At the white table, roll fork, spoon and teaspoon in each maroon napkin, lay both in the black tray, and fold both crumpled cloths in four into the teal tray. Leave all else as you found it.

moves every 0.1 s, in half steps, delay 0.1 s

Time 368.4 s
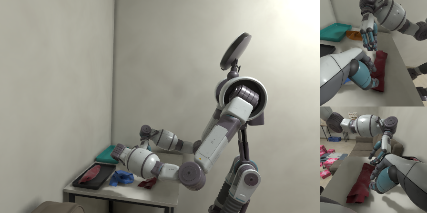C508 R491650615533591474449494414008t521544653i530572655m506572655e588634652 L484652575556583498517485403023t522463653i529421654m506419654e547613490

R521490497519518516500e554510551 L513484491493484529500t500496499i500503499m500502500
R521494497519518516500e553508552 L513488491493484529500t500501500i500500501m500501500
R519494494516518515500e551504554 L512490492493484529500t500499500i501500500
R520498496514520514500e550502552 L512496492494482526500t500495499i500503499m500501499
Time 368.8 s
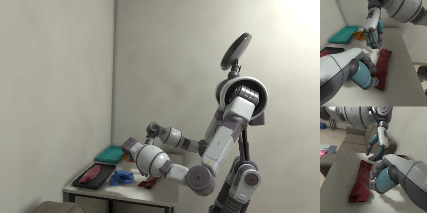C508 R494649615522596482440499420008t521544653i530572655m506572655e599635663 L486650574540592498530485406022t522463653i530422655m506420654e556614480

R520498496512522511500e547500546 L513496494494480524500t500499500i500502500m500503500
R521498497511526509500e548504522 L513496494496476520500t500499500i500502500m500501500
R522500495509526508500 L515498495496474517500t500496499i500503499m500501500
R523502493508528506500 L516500494497472515500t500500501i500501500m500501500
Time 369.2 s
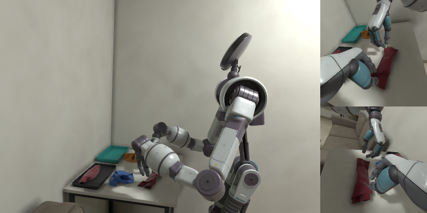C508 R498649615512598488427501432008t521544653i530572655m506572655e609636668 L488650572526596500547487413017t522460652i530424654m506422654e565615473

R522500495508528506500 L518498493496472517500t500501500m500500501
R523500496510528505500 L519500494496472517500t500497500i500502500m500502500
R525500495510528505500 L520500496496472517500t500499500i500501500m500502500
R525502495511528507500 L523500496496472517500t500501500i500499500m500501499
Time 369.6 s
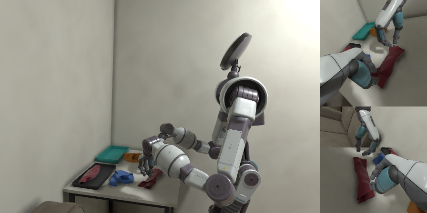C508 R502649614507599492415501448008t521544653i530572655m506572655e619639663 L491650571515599502566492425013t522458652i530426654m506423654e576617470

R525502495511526507500e545506485 L523500496496472517500t500498500i500502500m500502500
R525502495510526505500e542502493 L523500496496472514500t500501501i500500501
R523504496508524506500e534500503 L520500499496476514500t500497501i500503501m500504501
R519504497507518505500e528500499 L517500501496480511500t500498500i500501500m500501500e536514506
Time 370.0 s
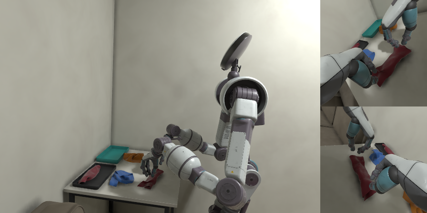C508 R507649613501600497406500465008t521544653i530572655m506572655e628640661 L495649570504600501580498440012t522458653i530426655m506425654e587621470

R516506497504514502500e522502492 L513502500497486508500t501491498i500506498m500503499e527510504
Re509500489 L504496499498492504500t500499500i500501500m500501500
R503502497503502500500
L500502500500500500500
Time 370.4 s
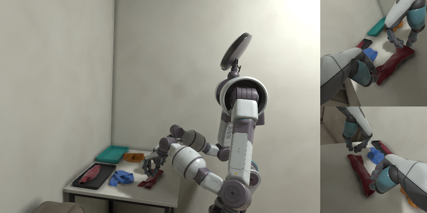C508 R509650613500600500404500471008t521544653i530572655m506572655e631640660 L496649570500600500584500446006t522454653i530429655m506427654e591622471

R500502500500500500500 Li500499500
hold
hold
hold
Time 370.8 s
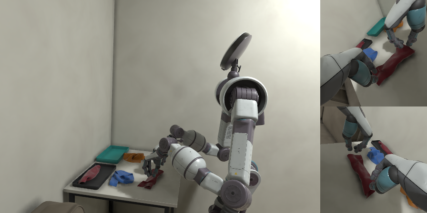C508 R509650613500600500404500471008t521544653i530572655m506572655e631640660 L496650570500600500584500445008t522456653i530428655m506427655e591622471

hold
R497502500 L498500501
hold
hold
hold
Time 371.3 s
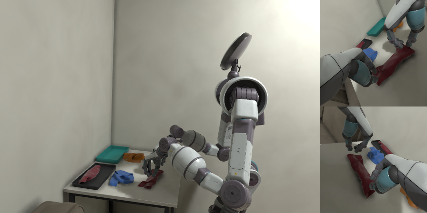C508 R509650613500600500404500471008t521544653i530572655m506572655e631640660 L496650570500600500584500445008t522456653i530428655m506427655e591622471

R499508496500506500500e501500502
R499518493500512500500e503500503
R497526490500518500500e504500502
R494528487500522500500e505502488
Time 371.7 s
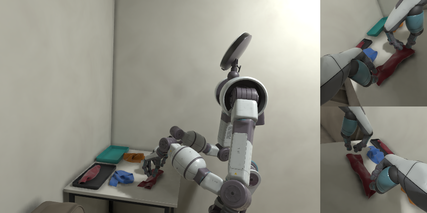C508 R508653612500600500402500479008t521544653i530572655m506572655e631640660 L496650570500600500584500445008t522456653i530428655m506427655e591623471

R494530487500524500500e504502489 L500500500
R495530488500522500500e498500501
R497522490501518502500e495498510
R496514493501512502500e494498508
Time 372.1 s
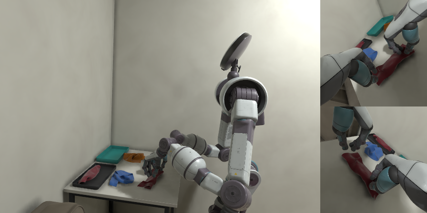C508 R507659609500600500400500494008t521544653i530572655m506572655e631640660 L496650570500600500584500445008t522456653i530428655m506427655e591623471

R499510496500506500500e498498504
Re500500503
hold
hold
